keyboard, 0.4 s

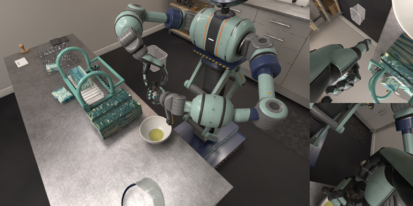R -40 536 628, -5 91 -42, 96 15 22, 49, tips 14 12 124, 21 78 126, 4 75 125, -12 76 122. L -105 596 618, -96 8 28, -29 -39 -87, 0, tips 68 -94 80, 22 -33 68, 5 -32 66, -12 -30 61. Camera 775, -5 73 69, 100 7 0

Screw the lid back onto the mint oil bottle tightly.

R> d1 r4 w5 i1 q24 j11 z33 thumb 1 -11 1 index 0 14 0 middle 0 17 1 ring 0 14 0
